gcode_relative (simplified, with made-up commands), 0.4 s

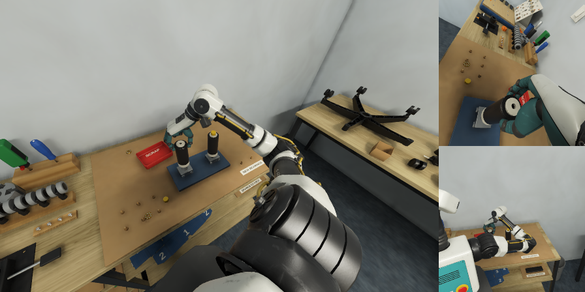R 451 -328 203, 0 0 -100, 62 78 0, 43, tips 16 16 124, 24 74 125, 6 74 125, -10 41 57, -22 40 52. Base. Head -51 42. Camera 83 -71 648, 40 -57 -71, -78 -62 6

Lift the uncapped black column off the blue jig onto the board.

G91 G1 X-0.2 Y-0.6 Z82.9 A0.0 B0.0 C0.0 S28.4
M100 (ring) 0.5 1.2 -1.1
